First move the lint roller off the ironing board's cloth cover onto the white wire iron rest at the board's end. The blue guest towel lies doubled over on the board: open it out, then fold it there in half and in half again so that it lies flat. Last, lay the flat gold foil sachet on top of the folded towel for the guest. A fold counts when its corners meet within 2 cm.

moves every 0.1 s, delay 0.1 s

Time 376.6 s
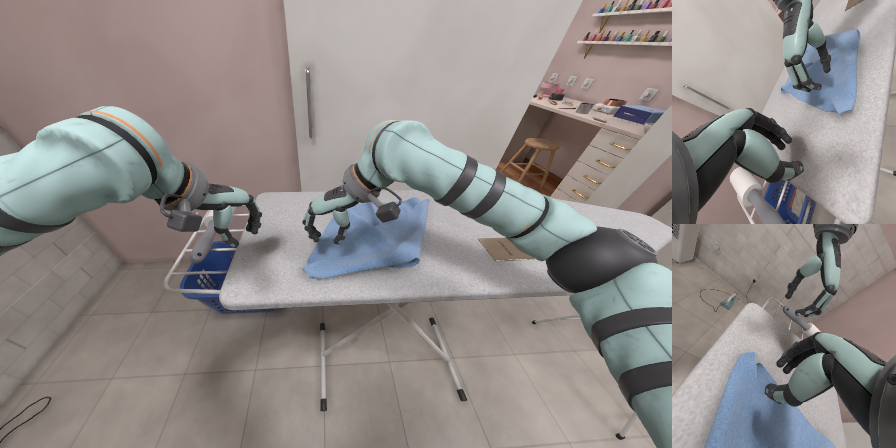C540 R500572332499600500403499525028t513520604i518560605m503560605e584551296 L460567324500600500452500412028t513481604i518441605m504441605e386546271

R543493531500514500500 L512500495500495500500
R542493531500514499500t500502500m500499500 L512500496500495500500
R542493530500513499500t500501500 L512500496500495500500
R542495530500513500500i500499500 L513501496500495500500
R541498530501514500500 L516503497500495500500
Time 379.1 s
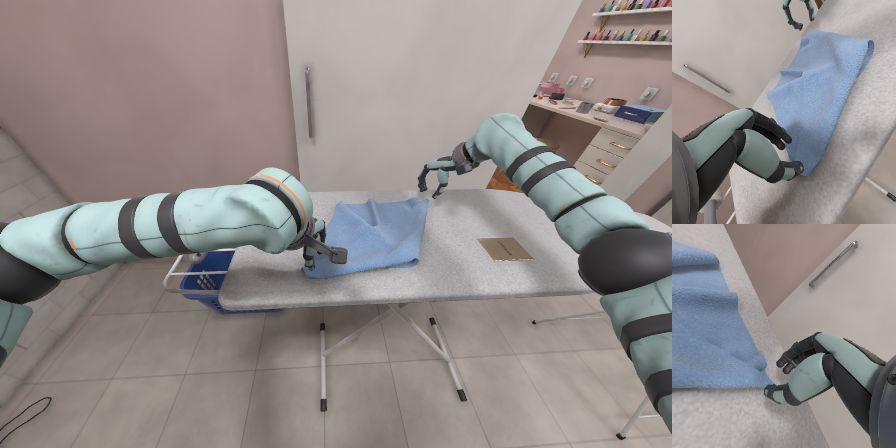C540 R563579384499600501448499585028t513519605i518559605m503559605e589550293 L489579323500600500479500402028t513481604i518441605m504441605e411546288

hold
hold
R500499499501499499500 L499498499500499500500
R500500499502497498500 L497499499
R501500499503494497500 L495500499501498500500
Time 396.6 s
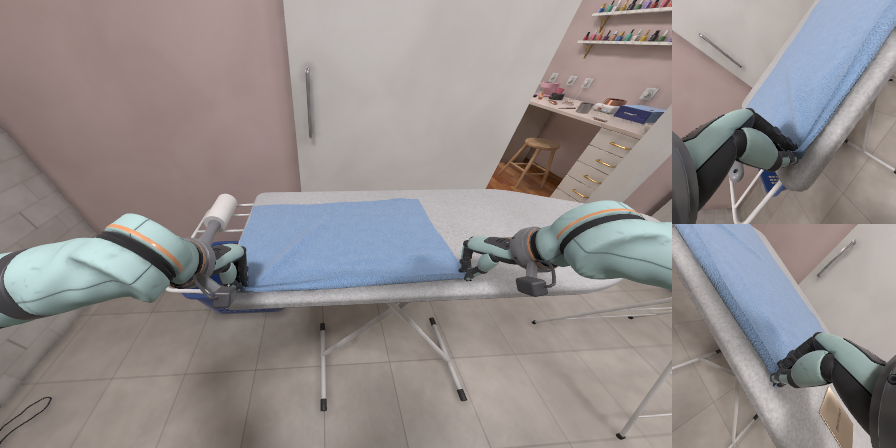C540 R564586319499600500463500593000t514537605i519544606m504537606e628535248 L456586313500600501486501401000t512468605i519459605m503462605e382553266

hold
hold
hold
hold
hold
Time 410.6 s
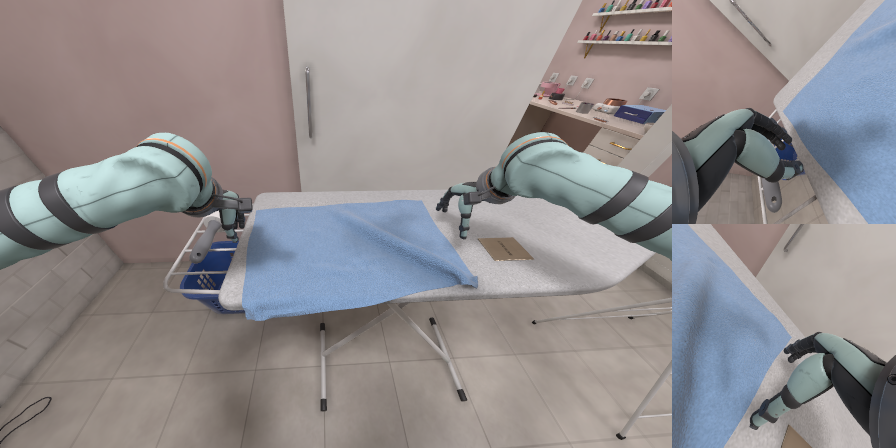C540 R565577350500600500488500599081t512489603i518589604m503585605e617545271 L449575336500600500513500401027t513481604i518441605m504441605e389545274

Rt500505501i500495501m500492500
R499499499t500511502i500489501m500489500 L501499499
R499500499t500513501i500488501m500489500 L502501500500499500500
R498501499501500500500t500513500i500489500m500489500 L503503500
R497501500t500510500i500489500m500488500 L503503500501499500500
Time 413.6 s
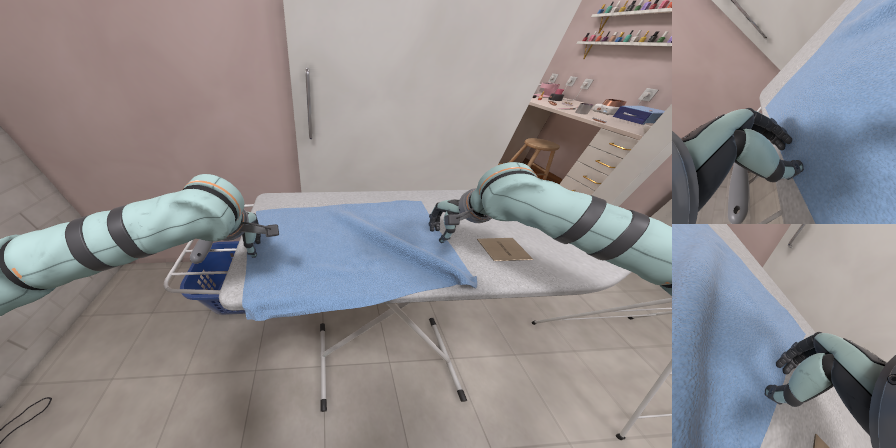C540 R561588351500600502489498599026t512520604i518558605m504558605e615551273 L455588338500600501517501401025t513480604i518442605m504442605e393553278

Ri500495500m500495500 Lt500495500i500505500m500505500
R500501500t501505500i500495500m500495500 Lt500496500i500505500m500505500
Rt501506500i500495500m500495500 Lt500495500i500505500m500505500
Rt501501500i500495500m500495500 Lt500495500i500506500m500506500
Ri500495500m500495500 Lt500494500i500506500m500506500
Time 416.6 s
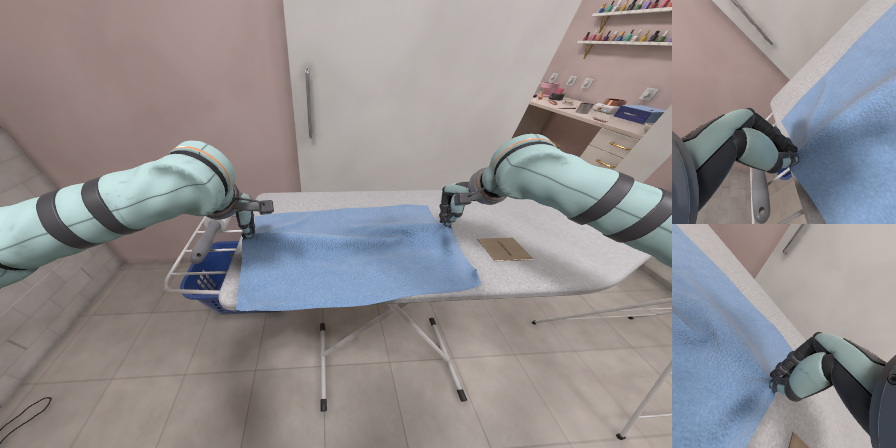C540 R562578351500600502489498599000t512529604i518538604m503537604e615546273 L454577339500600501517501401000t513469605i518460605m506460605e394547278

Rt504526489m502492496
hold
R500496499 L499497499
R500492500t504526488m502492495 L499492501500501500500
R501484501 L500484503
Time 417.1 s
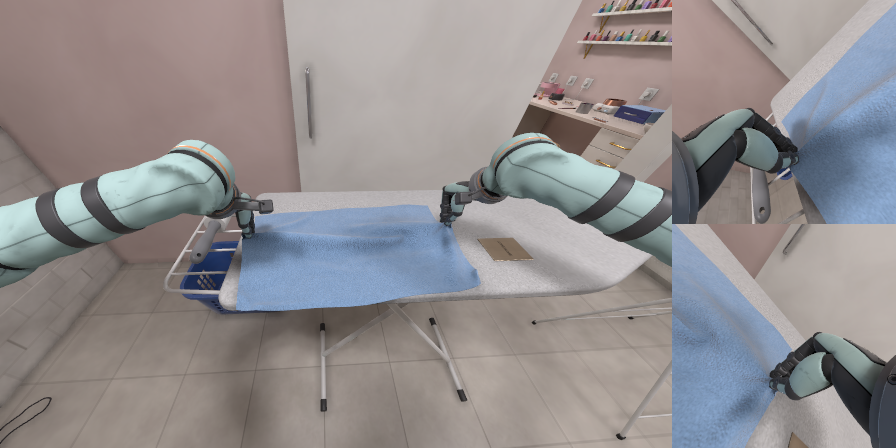C540 R562577351500600502489498599000t512530604i518538604m503537605e615546273 L454577339500600501517501401000t513469605i518460605m506460605e394547278

R501475503t504526488 L500476506500501500500
R501468506499501500500 L500468509500502500500
R501463508499502499500 L500463513500502500500
R501462512 L499462518500502500500
R501464516500501500500 L499464522500503500500
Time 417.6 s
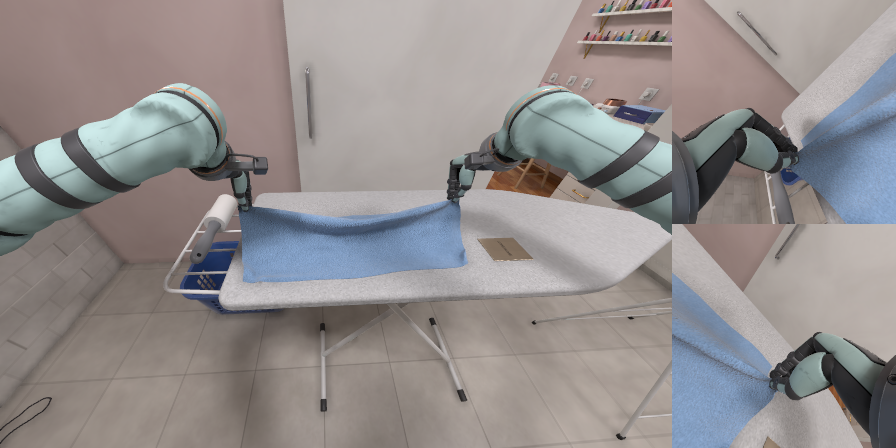C540 R563559356500600500491500600000t512530604i518538604m503537605e610539278 L454559346500600500513500401000t513469605i518460605m506460605e399538281

R500469520500501500500 L499470525500503500500
R499475523501501500500 L498475528501502500500
R499482526501502500500 L497481531501502500500
R499487529 L497487533501502500500
R498492529 L498492532501502500500
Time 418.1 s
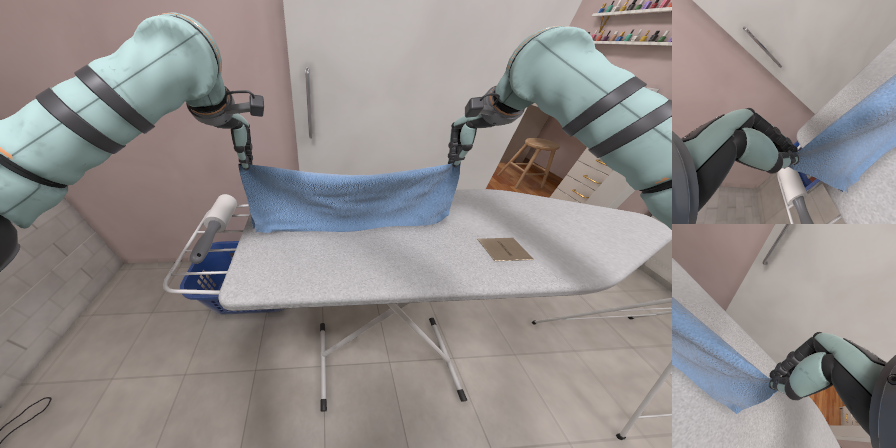C540 R563548368500600500493500600000t512530604i518538604m503537605e600535285 L453548361500600499509499400000t513469605i518460605m506460605e409534285

R498495526501501499500 L498495528
R499496520 L498496521502501501500
R499497512 L499498513
R499498505 L499498506
hold
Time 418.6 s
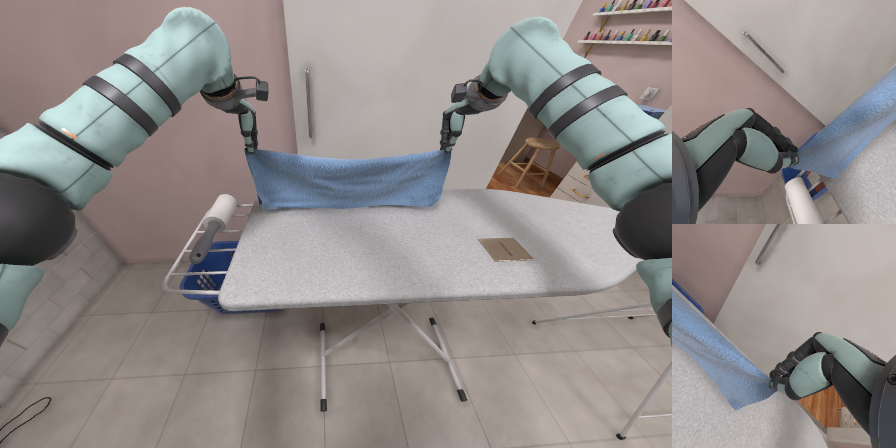C540 R562546380500600500494500600000t512530604i518538604m503537605e586533293 L453546373500600500507500400000t513469605i518460605m506460605e422532289

hold
hold
hold
hold
R499497498
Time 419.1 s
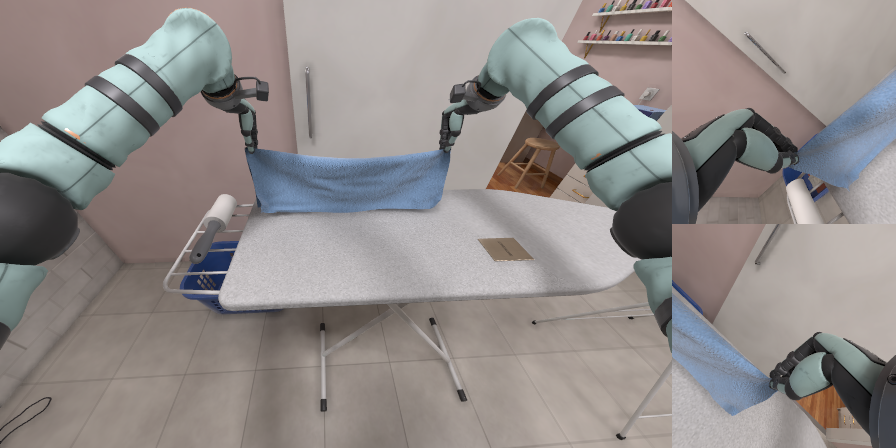C540 R562546380501600500494500600000t512530604i518538604m503537605e586533293 L453546374499600501507501400000t513469605i518460605m506460605e422532290

hold
hold
hold
hold
hold
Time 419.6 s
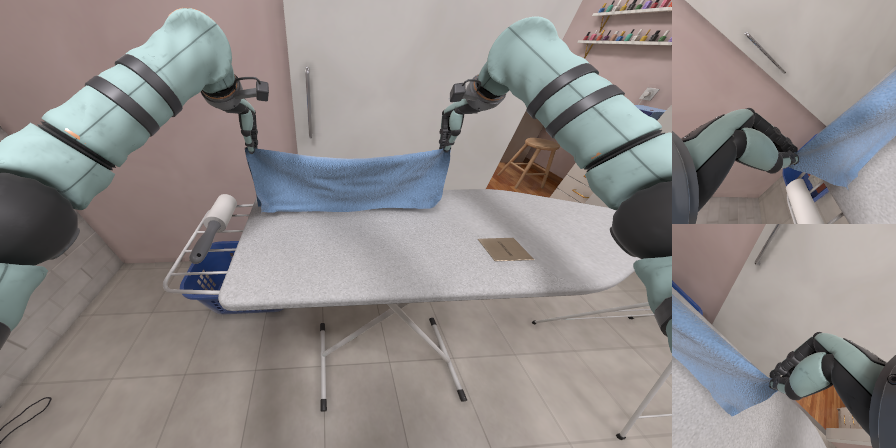C540 R562546380501600501494500600000t512530604i518538604m503537605e586533293 L453546374499600501507501400000t513469605i518460605m506460605e422532290

hold
hold
hold
hold
hold
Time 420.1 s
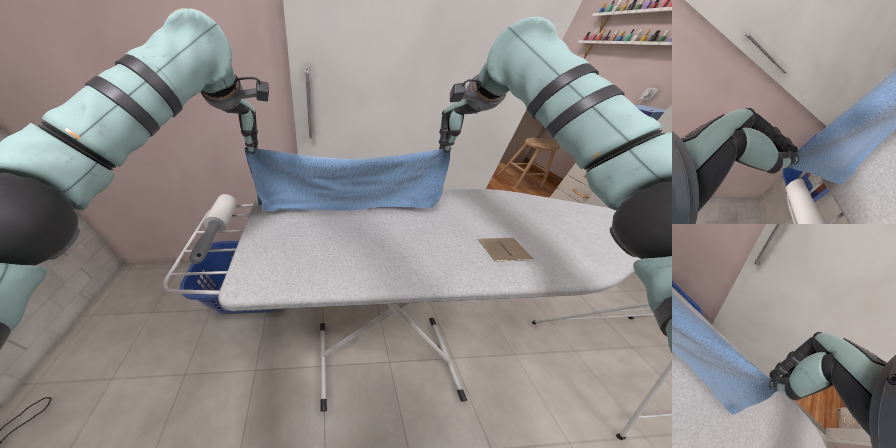C540 R562546380501600501494500600000t512530604i518538604m503537605e586533293 L453546374499600501507501400000t513469605i518460605m506460605e422532290

hold
hold
hold
hold
hold
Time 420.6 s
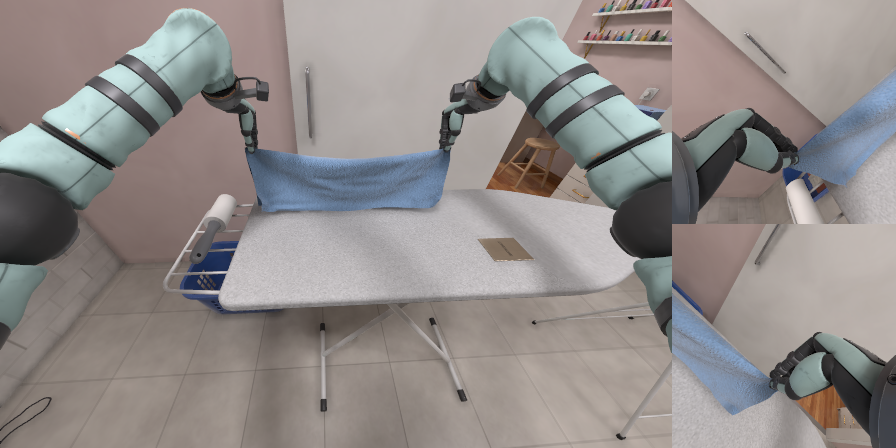C540 R562546380501600501494500600000t512530604i518538604m503537605e586533293 L453546374499600501507501400000t513469605i518460605m506460605e422532290

hold
R500501494 L499502495
R501505490 L499505490
R502509481 L499509481
R503512472 L500512471
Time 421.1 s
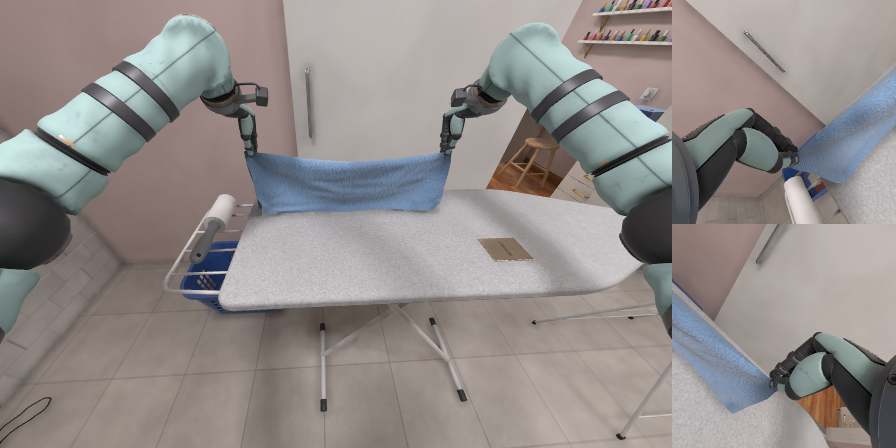C540 R563549376501600501494499600000t512530604i518538604m503537605e592535290 L453549370499600501507501400000t513469605i518460605m506460605e416535288

R504512461 L501512461
R504512454 L501512454
R503513451 L502513451
R502516452 L502516452
R502522455 L502522455
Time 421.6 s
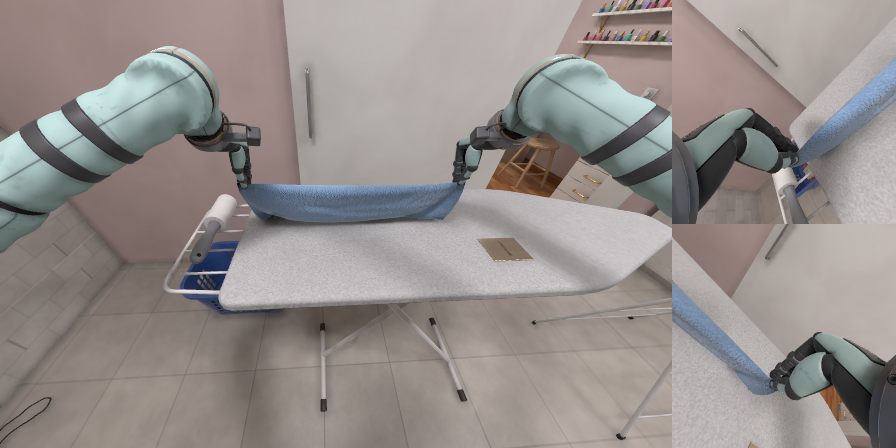C540 R564558353501600502494498600000t512530604i518538604m503537605e612538276 L454558347499600502507502400000t513469605i518460605m506460605e398539281

R502527458 L502528458
R502532461 L502532460
R502534463 L501534462
R502534465 L501534465
R501533468 L501533469
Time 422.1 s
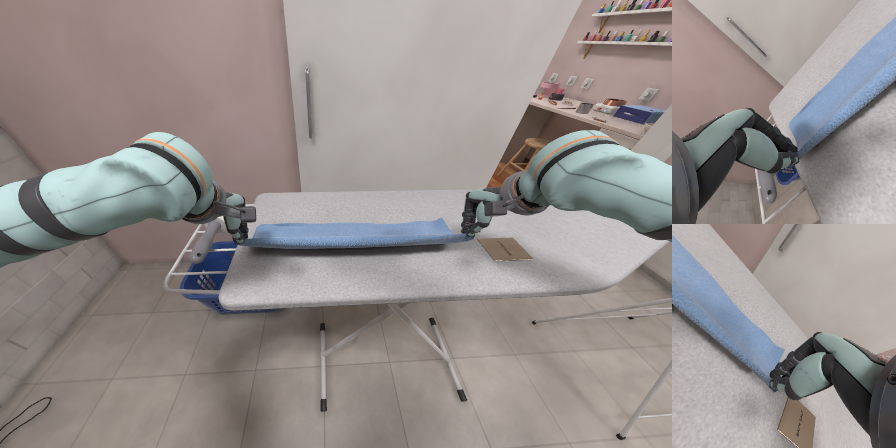C540 R566574334501600501494499600000t512530604i518538604m503537605e622539262 L455574328499600502507502400000t513469605i518460605m506460605e389543274

R501527474 L501527475
R501520481 L501520480e496514497
R501512488 L501513487e498511499
R500506493 L500507493
R500501496 L500501496499500500500
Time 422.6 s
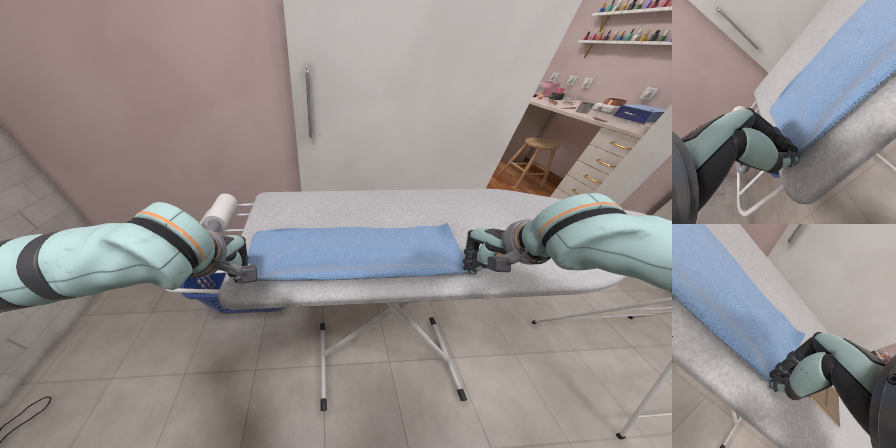C540 R566585323500600501494499600000t512530604i518538604m503537605e626538253 L455586317499600501507501400000t513469605i518460605m506460605e386549271

L500499498
hold
hold
hold
hold
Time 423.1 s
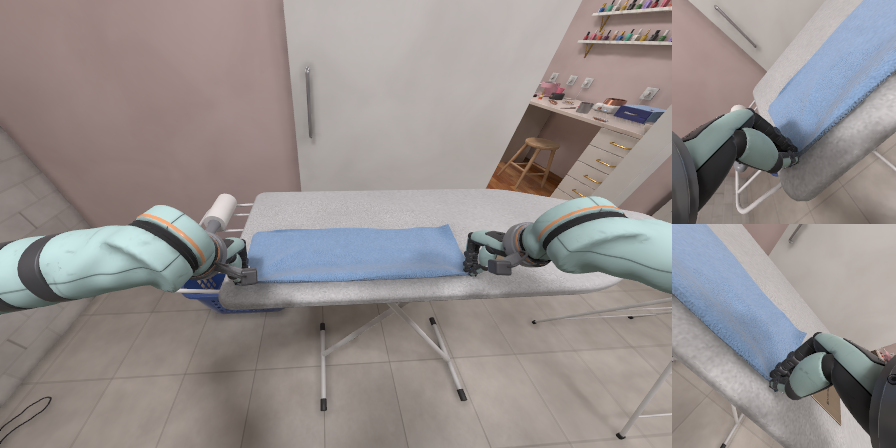C540 R566586323500600500494500600000t512530604i518538604m503537605e626538253 L455586316499600500507500400000t513469605i518460605m506460605e386549271

R500499499 Li498517491
Rt503517493i498492496m501499498 Lt502481492i499509495m498502497
Rt501501499i500509501m500513500 Lt501499498i500491501m498491500
Rt501489501i500520502m499523502 Lt500512500i500482501m499485500
Rt501486501i499521501m501519501 Lt500515500i499481500m499482500
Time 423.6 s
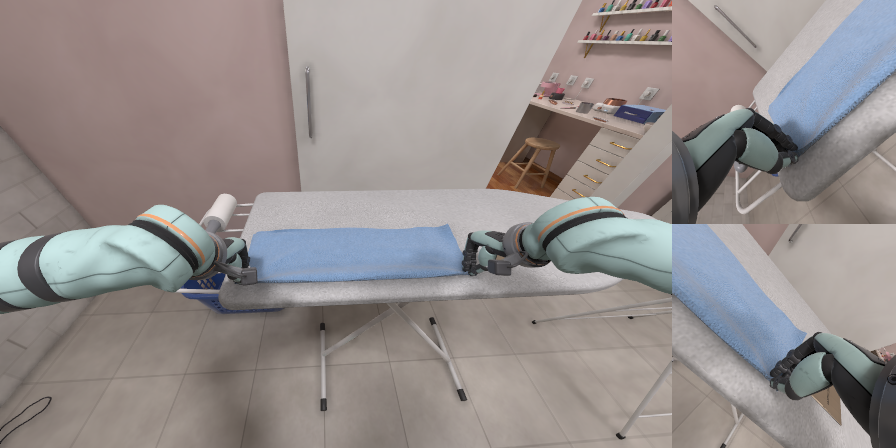C540 R566586323500600500494500600005t512530603i519546605m503549606e626538253 L455586316499600500507500400005t513470603i518452606m504452605e386549271

Ri499516500m501513500 Li499486500
Rt500494500i499507499m501504499 Lt500506500i499494499m499493500
Rt500498500 Li500498500
hold
hold
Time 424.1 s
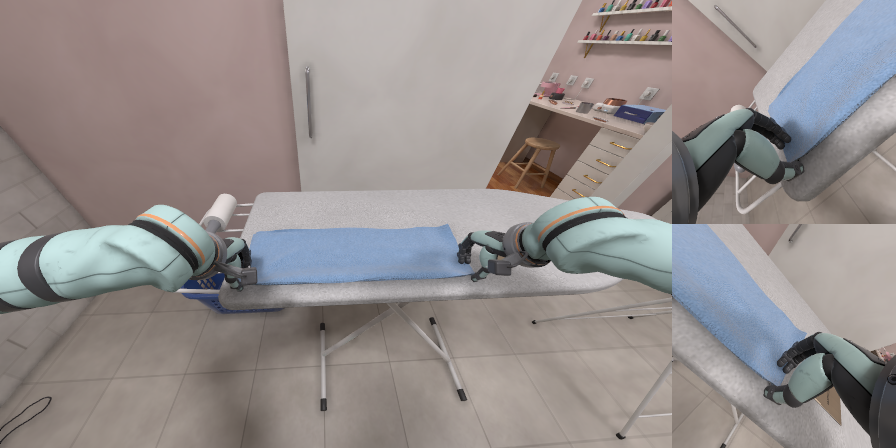C540 R566586323500600500494500600031t513518604i517561605m504560605e626538253 L455586316499600500507500400030t513482604i518439605m503439605e386549271

hold
Li500501500
hold
hold
R500496499 L500497499500501500500
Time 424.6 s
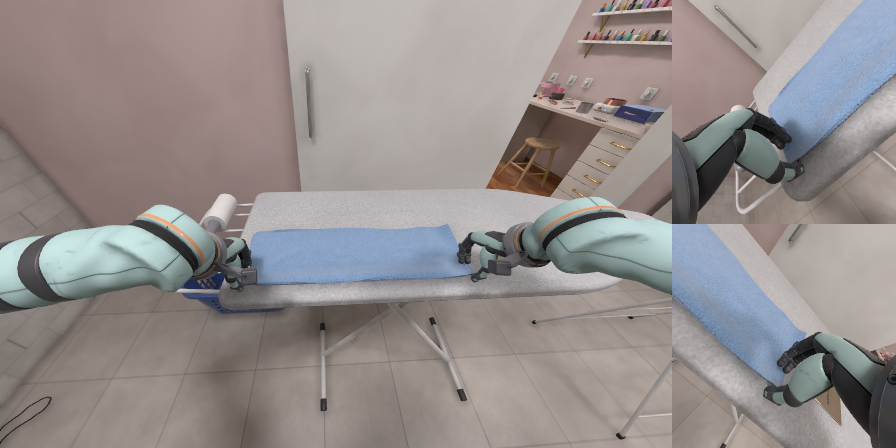C540 R566586323500600500494500600031t513517604i517561605m504560605e626538253 L455586316499600500507500400030t513482604i518440605m503439605e386549271

R500491499500498500500 L500491499500502500500
R500485499500496500500 L500485498500504500500
R501482500500493500500 L502482498500507500500
R503482503500490500500 L505481499500510500500
R505486508500487500500 L509485500500514500500
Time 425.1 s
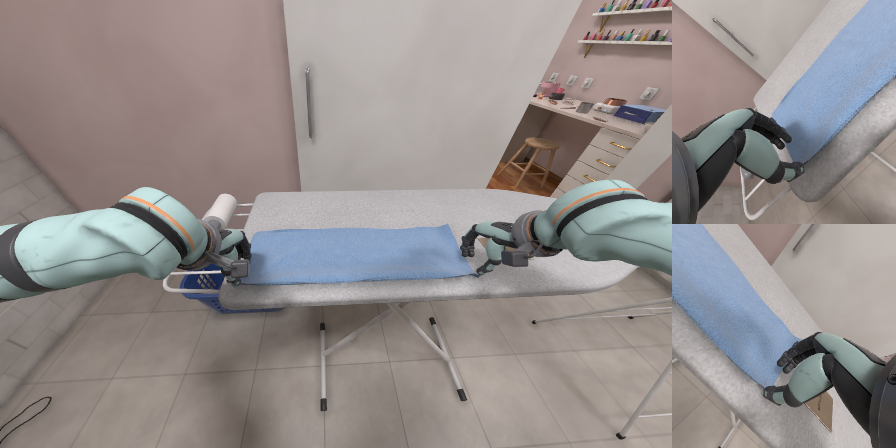C540 R567579324501600500483500599031t513517604i517561605m504560605e627535251 L457579316499600500496500400030t513482604i518440605m503439605e385546270

R506491512500485500500 L514490501500516499500
R507494513500485500500 L516493501500517499500
R507494513501484500500 L517494501500518500500
R507493513501484500500e498504507 L516493501501517500500
R507494513500484500500e497504510 L516493500501517500500
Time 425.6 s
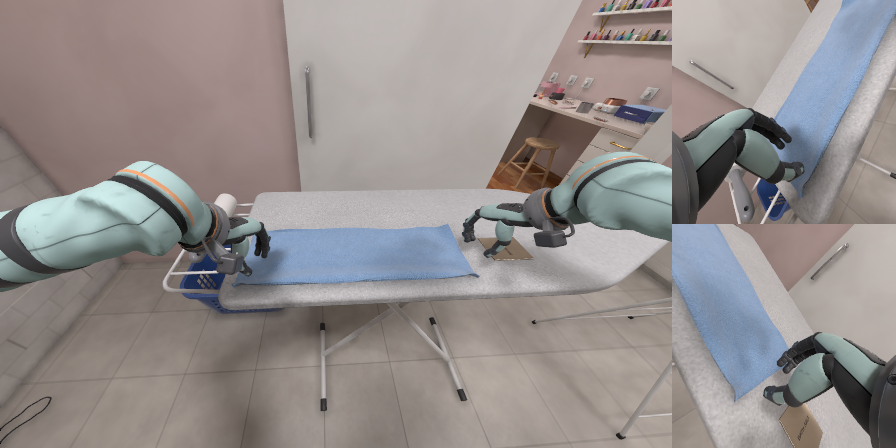C540 R571576331500600500455500589031t513517604i517561605m504560605e626536252 L465575317499600500464500407030t513482604i518440605m503439605e388549273

R507494513500484500500e496507513 L516493501500517500500
R507494513501484500500e496511515 L517493501500518500500
R506495513501483500500 L517494501500518499500
R506496514500484499500 L517495501500517499500
R504498514500484499500 L518496501500517500500
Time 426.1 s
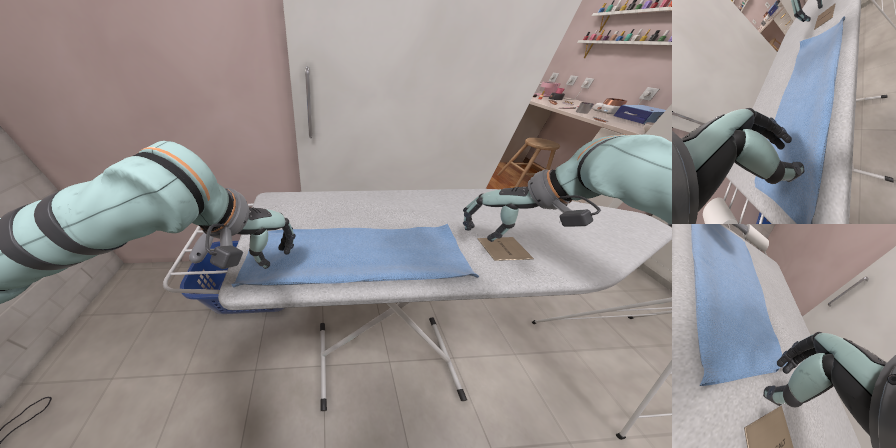C540 R575574339500600500430500571031t513517604i517561605m504560605e624541259 L475573318500600500435500424030t513482604i518440605m503439605e393553278

R503500514500484499500 L519498500500517500500
R502502514500485500500 L520500500500517500500
R501502514501485500500 L520500500500517500500e520514511
R501502514501484499500 L520500500500518499500e521513511
R501503514500484499500 L520500501500518499500e520510510
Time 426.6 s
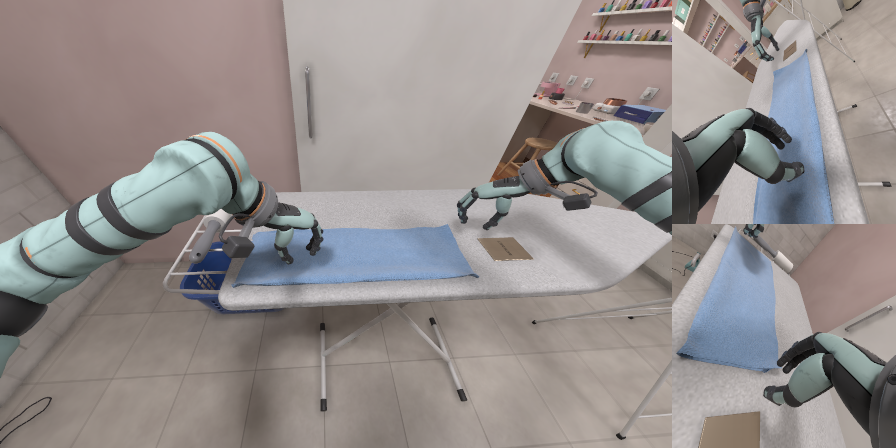C540 R576576348500600501412500547031t513517604i517561605m504560605e617548270 L486573319500600500414500450030t513482604i518440605m503439605e403558284

R500503513500485500500 L519501501500516500500e521508510
R500501512500486500500 L517500500500515500500
R500500508501490499500 L513500499500512500500
R499500504501494499500 L508499499501507499500
L503498499501503499500
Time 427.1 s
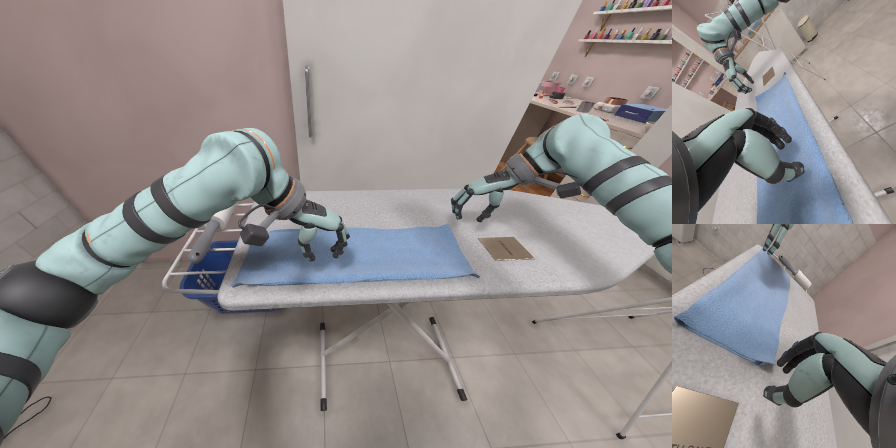C540 R577577353500600501404500527031t513517604i517561605m504560605e610549279 L495574320499600500404499472030t513482604i518440605m503439605e411560287

R499498499
R499498499500500500500
R499498499
hold
hold
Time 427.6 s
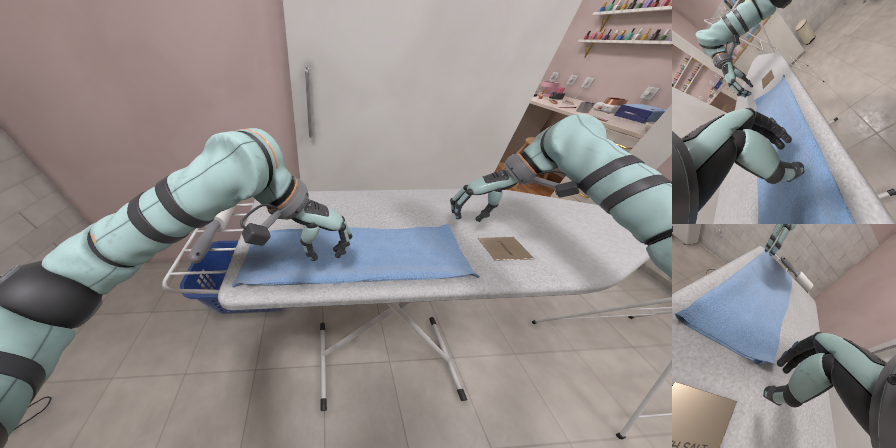C540 R577577354500600500403500525031t513517604i517561605m504560605e608550280 L495574320500600500404500473030t513482604i518440605m503439605e412560287

hold
R494498498500499500500 L500499498500501500500
R488497499500498500500t500501500i500499500 L502499498500502500500i500499500
R478496500500496500500 L504499499500504500500
R467496500500494500500 L505500499500506500500
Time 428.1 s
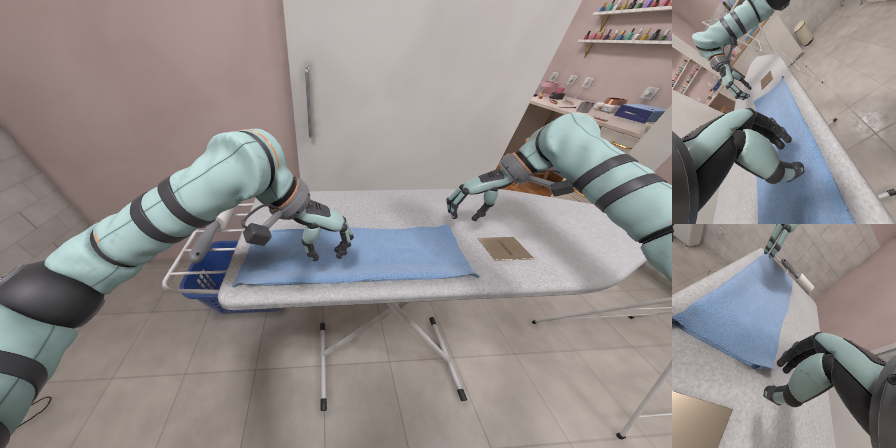C540 R572577354500600500402500522030t513518604i517560605m504560605e606550282 L496574320500600500403500476031t513482604i518439605m503439605e413560288

R459496500500493500500 L507501498500507500500
R455496500500492500500i500501501 L508501498500508499500
R454496500500492501500i500500501m500499500 L508500498500508499500
R454496500500493501500 L508500498500507500500
R455498500501495500500 L509501499500506500500
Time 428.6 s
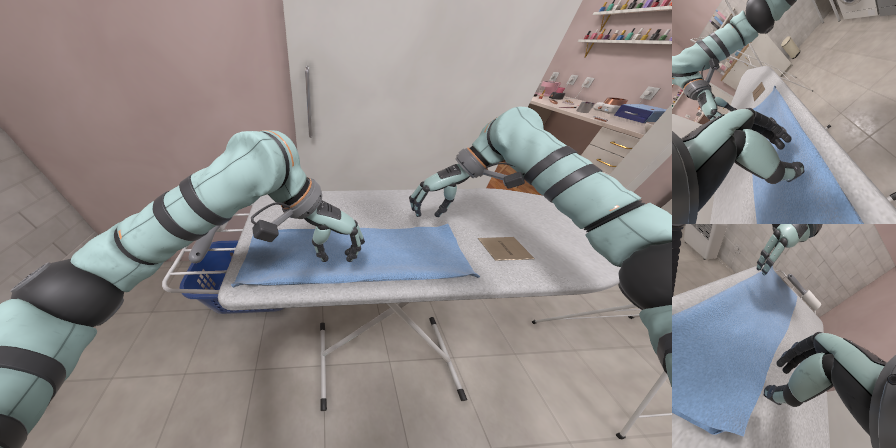C540 R548576355499600500400500508030t513518604i517561606m504560605e595550290 L501575319500600500400500490031t513482604i518439605m503439605e419561289

R457499499501497500500 L508501499500504499500
R459501499500498501500e477499511 L508501499
R461502499e477500510 L507501499
R462502499 L507501499
R462503498 L508501499
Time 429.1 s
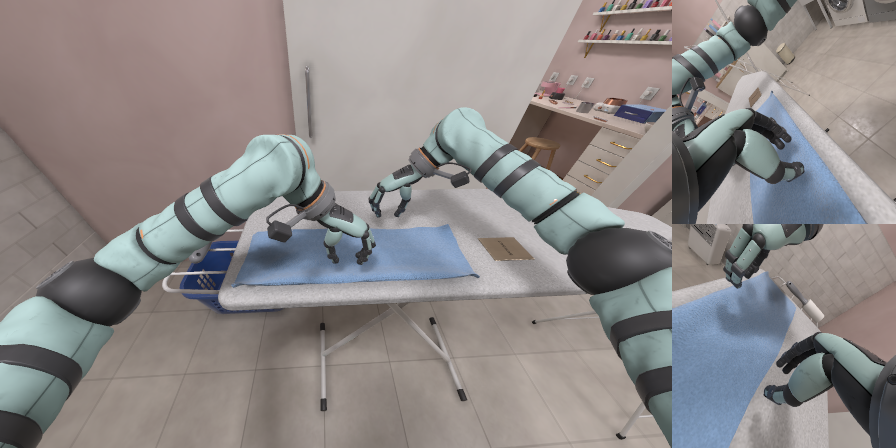C540 R525577356499600500400499504029t513518604i517560606m504560605e584551296 L506577320501600500400501494031t513482604i518439605m503439605e423562290

R465502498 L507500499
R471501499 L506500499
R480500499 L504499499
R488500498 L502499499
R494499498
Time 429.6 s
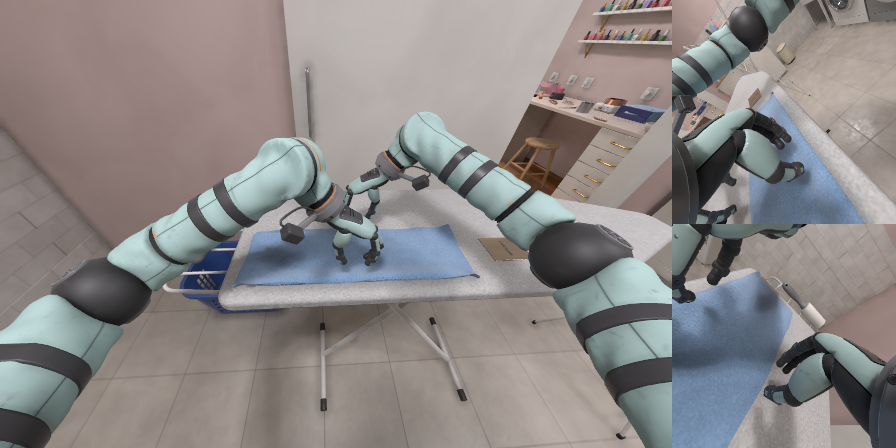C540 R512579355499600500400499504029t513518604i517560606m504560605e575551298 L509577320501600500400501494031t513482604i518439605m503439605e426562291

hold
hold
hold
hold
R499501498 L501502499500498500500
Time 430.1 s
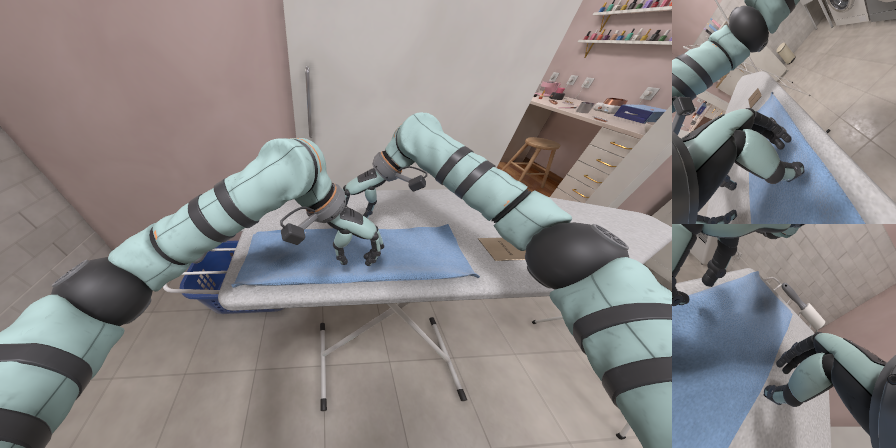C540 R511579355499600500400499504029t513518604i517560606m504560605e575551298 L509577320501600500400501494031t513482604i518439605m503439605e426563291

R497505499500501499500 L502506498500496500500
R496509499500502499500 L503510497501494500500
R495511499500503500500 L503513497501492500500
R496512499 L503514497500494500500
R498512499 L501514498500497500500
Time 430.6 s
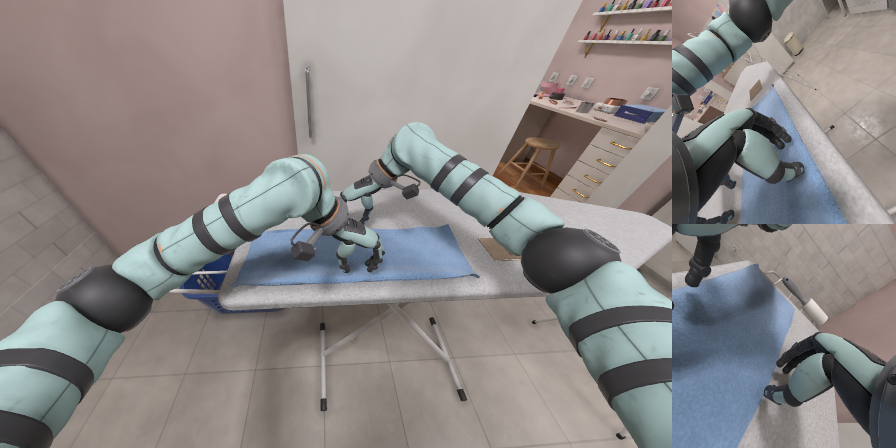C540 R510584356500600500400500508029t513518604i517560606m504560605e575554298 L511584319501600500401501483031t513482604i518439605m503439605e425566290

R500510499 L500511499
R500507498 L500507499
L500503498
Rt500501500
Ri501500499 Lt500501500
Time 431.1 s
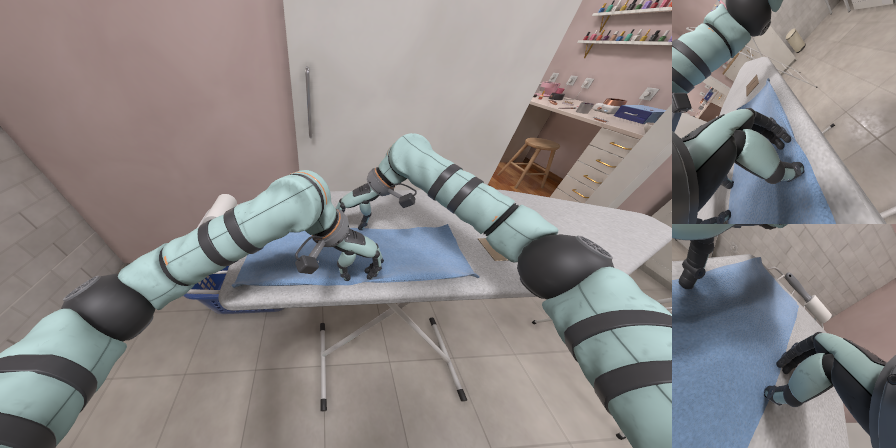C540 R509588356499600500400499508029t512518604i517560606m504559605e575557298 L511588319501600500402501482031t513482604i518439605m503439605e425569290

R500501499t501503500i501496500m500497500 Lt500498500i500502500m500502500
Rt501505500i501494500m500495500 Lt500496500i500505500m500504500
Ri500495500m500495500
Rt500505500i500493500m500495500 Lt500496500i500505500m500504500
Rt500505500i500493500m500495500 Lt500496500i500505500m500504500
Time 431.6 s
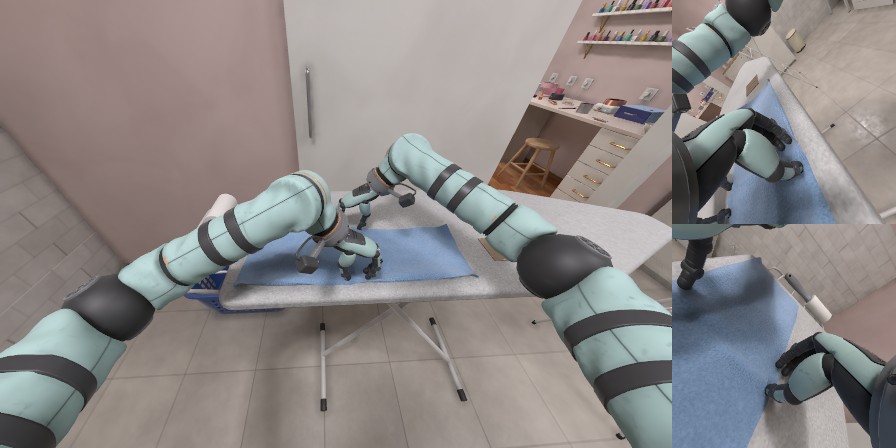C540 R509588356499600500400499508022t513521605i518557606m504554605e575557298 L511588319501600500402501482025t512480604i518443605m503443605e425569290

Rt500505500i500497499m500495500 Lt500496500i500505500m500504500
Rt500505500m500494500 Lt500496500i500506500m500504501
Rt500505500m500494500 Lt500495500i500507499m500504500
Rt500506500m500494500 Lt500495500i500507499m500505500
Rt500505500m500494500 Lt500495500i500507500m500505500
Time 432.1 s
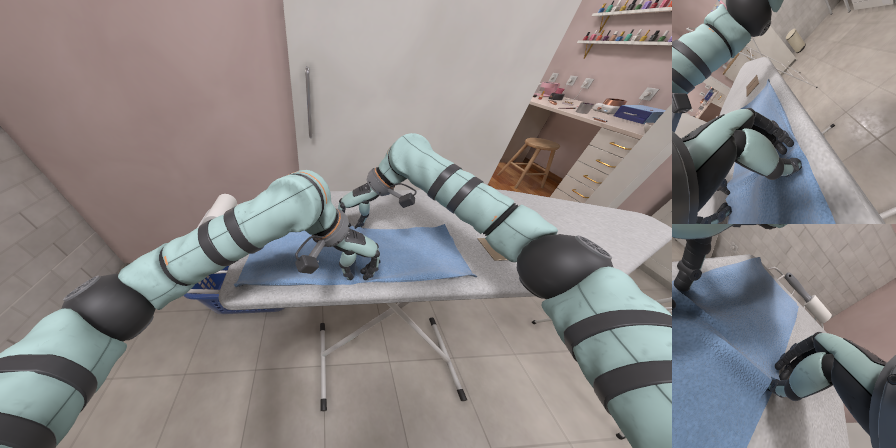C540 R509588356499600500400499508011t513527605i518554605m504546606e574557299 L511588319501600500402501482015t512476605i518448606m503449605e425569290

Rt500506499m500494499 Lt500494500m500505500
Rt500502499i500501500m500494499 Lt501494500i500506500m500505500
Rt501512496i500494499m500497498 Lt500494500i500508499m500505500
Rt502521492i499488497m500495497 Lt500493500i500509498m500506500
Rt503528487i499483494m501494495 Lt500492500i500508498m500506500
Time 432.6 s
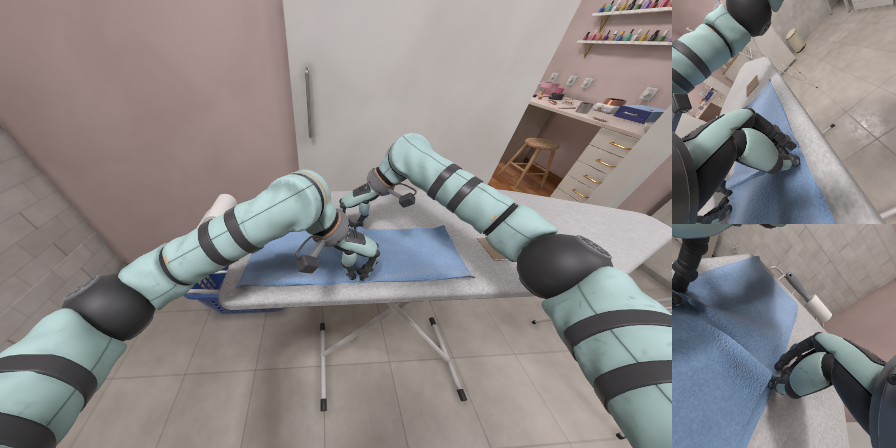C540 R509588356500600500400500508000t514536603i518550604m503539604e574557299 L511587319501600500402501482001t512471606i518457606m503457606e425569290

Rm501494496 Lt500491499m500506499
Rt502519491 Lt501489497i499506498m501504498
Lt502478492i498513494m501508496
Lt503469485i496519490m501511494
Rt502519490 Lt504467484i497521489m501511494
